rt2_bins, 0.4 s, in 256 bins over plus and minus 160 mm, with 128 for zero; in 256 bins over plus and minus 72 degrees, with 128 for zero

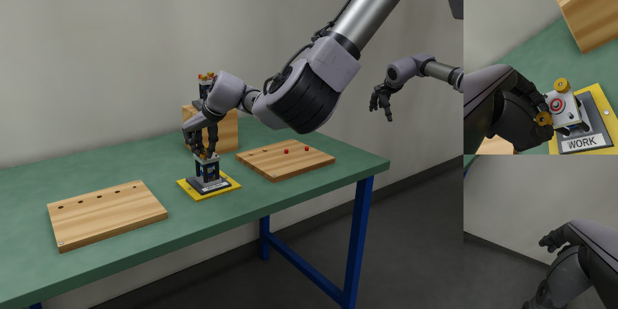R 612 -203 945, 4 -22 -98, 99 -12 7, 96, tips 15 -12 123, 26 105 124, 5 106 125, -16 106 122, -40 102 103. L 402 542 972, -1 1 -100, -86 -51 0, 17, tips 15 -30 124, 22 -63 125, 5 -63 125, -12 -41 57, -27 -39 53. Base. Camera -517 721 1365, 88 -25 -40, -28 -96 -3

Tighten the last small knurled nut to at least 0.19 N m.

0 128 128 128 128 128 128 0 128 128 128 128 128 128 128 128 128 128 128 128 128 128 128 127 128 128 128 129 64 248 128 128 128 128 128 128 128 128 128 128 127 127 128 127 127 128 128 128
